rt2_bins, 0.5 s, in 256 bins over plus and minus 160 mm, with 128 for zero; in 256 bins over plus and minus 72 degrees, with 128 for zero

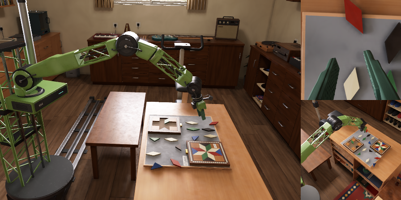R 1151 259 58, 27 18 -95, 55 -84 0, 42. Base. Camera 1243 -1199 831, -27 87 -42, 95 30 2

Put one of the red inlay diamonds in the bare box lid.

0 176 141 118 129 127 113 152 128 128 128
